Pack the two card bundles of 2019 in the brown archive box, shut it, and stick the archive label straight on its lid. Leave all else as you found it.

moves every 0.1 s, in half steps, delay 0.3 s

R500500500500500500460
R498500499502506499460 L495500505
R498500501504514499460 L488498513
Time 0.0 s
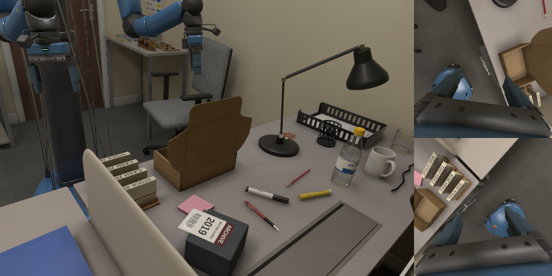C527 R397574447512599490401511492094e334543504 L494570522513599490512488401094e425540571

R494502500507528498500 L478498525
R490504499512544495460 L469500537
R487504501516556494465 L469500537499500498500
R489504501518560495500 L476498527
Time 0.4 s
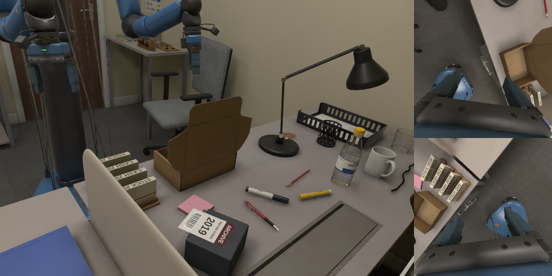C527 R397574447512599491401512500084e334543504 L492570524513599490512488401094e424541572

R490506499518562495500 L486498515
R490506499518562495500
R490506499520560495500 L500502500
R490504499520560495500
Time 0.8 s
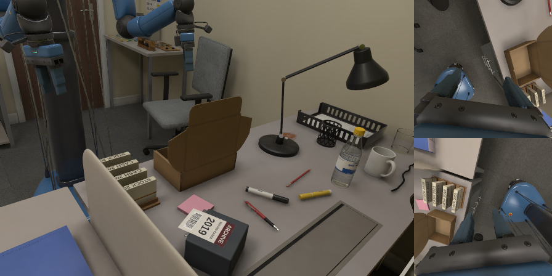C527 R394575447514599498411513543042e334543503 L486570530515598489512487402094e417543577

R488502499520562495500
R487502501519562497500
R487502501519560497500
R490502499521560498500
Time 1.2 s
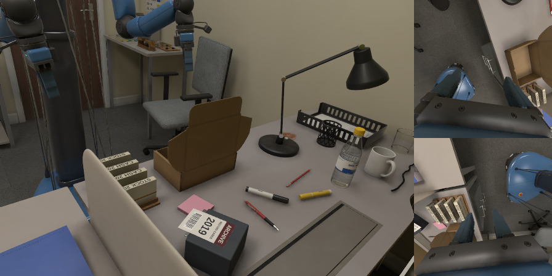C527 R392577447518598505441506581042e333543503 L486570531514598489512488402094e416543578

R490500499523560498500
R490500499523560500500
R488500497523560500500
R488498497523560500500
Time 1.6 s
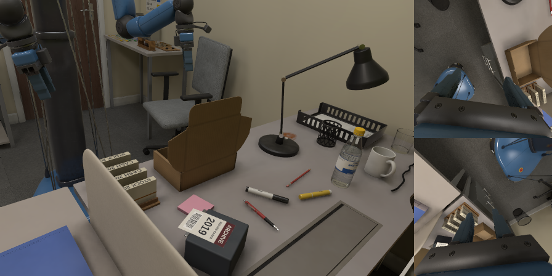C527 R390577447524596511485492599042e331543503 L486570531514598489512488402094e416543578

R488498499523560500500
R488496499525558501500
R488496499525558501500
R488496497525558501500
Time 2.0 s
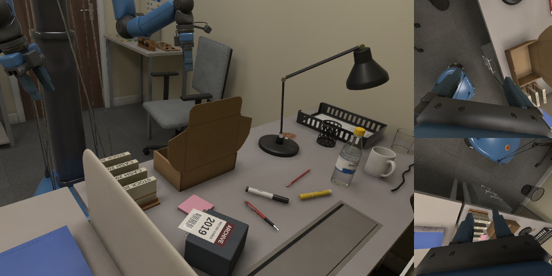C527 R387577446530594516530475592042e330543503 L486570531514598489512488402094e416543578

R488496497527558501500
R488496497527558501500
R488496497527560501500
R488496497527558501500
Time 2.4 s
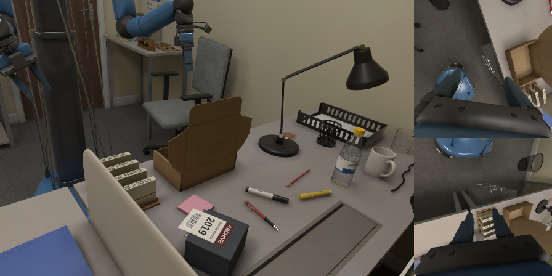C527 R384576446538591518566460563042e328543504 L486570531514598489512488402094e416543578

R488496497527558501500
R489496495527558501500
R487494494527558501500
R487494494527558501500
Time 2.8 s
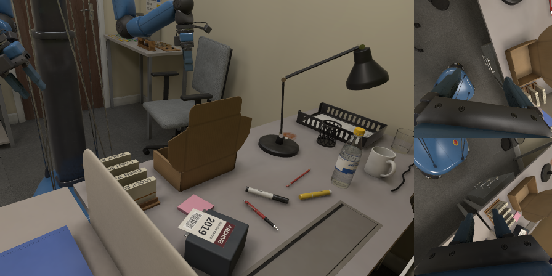C527 R382575445545587518586452519042e326544506 L486570531514598489512488402094e416543578

R489496495527558501500
R487496494529558502500
R487494494527558501500
R488494492525554501500
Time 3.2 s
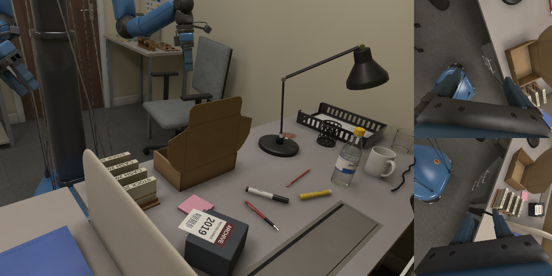C527 R379574444552585514583454469042e325544509 L486570531514598489512488402094e416543578

R489498495521544500500
R492498498515530500500
R496498499508516500500
hold
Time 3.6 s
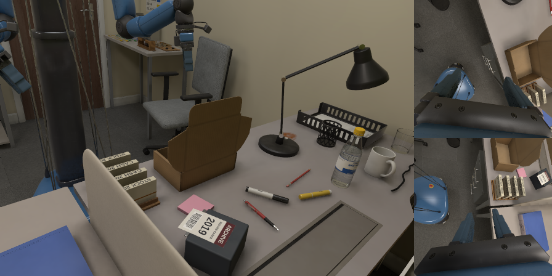C527 R376573442556583508562465430042e323544512 L486570531514598489512488402094e416543578

hold
R500500500500500500500
B504502501
B509505503
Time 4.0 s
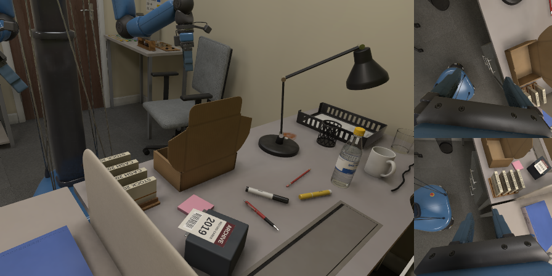C527 R376573442556582506554469422042e323544513 L486570531514598489512488402094e416543578

B516508505
B521511507
B527514508
B530517510
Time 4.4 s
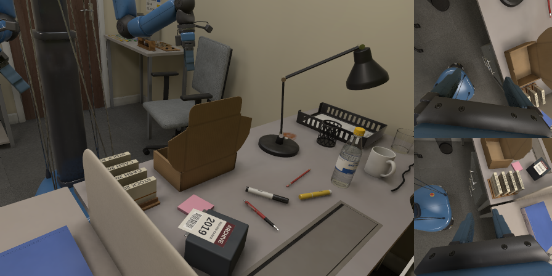C527 R378573442557582506554469422042e325544513 L488570531515598489513487402094e418543577

B533518511
B535519511
B536519511
B535519511
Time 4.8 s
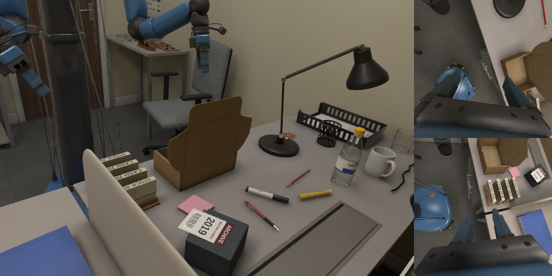C527 R396573437556582508556469423042e338544508 L503570529515598490515488402094e429543575

B534519511
B532518511
B529516510
B525513508
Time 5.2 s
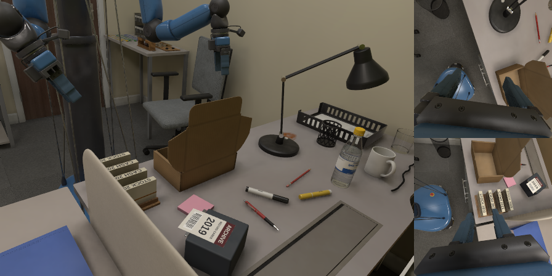C527 R417573433556582510559469425042e357544501 L521570529515598490519488403094e446543571

B520510506
B514507504
B508504503
hold
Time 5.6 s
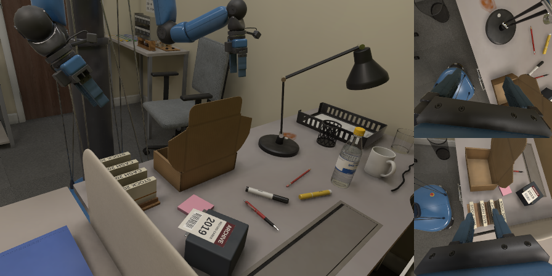C527 R435573430555583512561469427042e374544496 L536571529515598491522488403094e460543569

hold
hold
hold
hold
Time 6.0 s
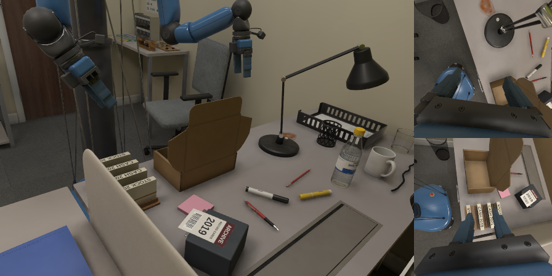C527 R439573429555582512562469428042e379544495 L539570529515598491522488403094e464543569

hold
R502502501 L502502501
R500510500e500510500 L500510500e500510500
R498524501e500526500 L498524501e500526500
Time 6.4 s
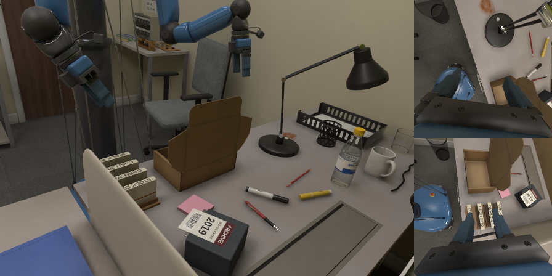C527 R438573430555582512562469428042e378544495 L538570529515598491522488403094e464543569

R498538501e500538500 L498538501e500538500
R500548500e499542502 L500548500e498542501
R501552498e499542502 L501552498e498542501
R500544500e500540500 L501544498e500540500
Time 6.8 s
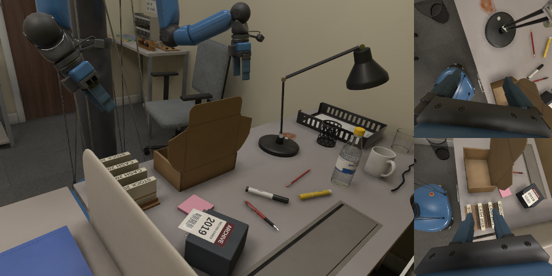C527 R438577430555582512562469428042e379547495 L539574529515598491522488403094e464546569

R500538500e500540500 L500538500e500540500
R500538500e500540500 L499536502e500540500
R500538500e500540500 L499538502e500540500
R500538500e500540500 L500538500e500540500
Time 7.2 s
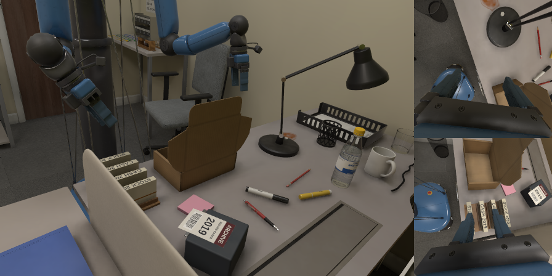C527 R438588429555582512562469428042e378556495 L539585529515598491522488403094e464555569

R500532500e501540498 L500532500e502540499
R500518500e501532496 L500518500e505532497
hold
hold
